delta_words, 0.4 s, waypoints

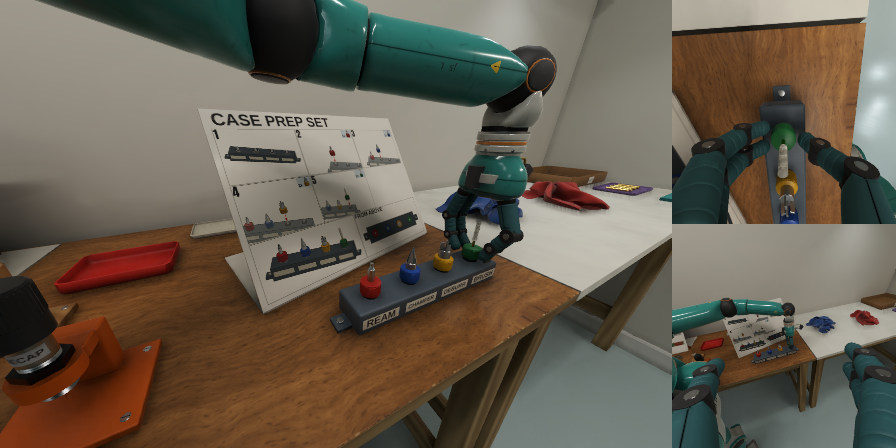R 298 -195 -126, -19 35 92, 98 4 19, 126, tips 0 -75 146, 12 74 147, -12 74 147. L 228 176 331, 0 100 0, 34 0 -94, 30, tips 0 24 146, 12 -24 147, -12 -23 147. Head 41 22. Camera 235, 0 38 92, 100 0 0

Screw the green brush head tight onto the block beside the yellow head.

R right 0 tipaway 0 L right 1 ccw 51t500500500i500499500m500500500
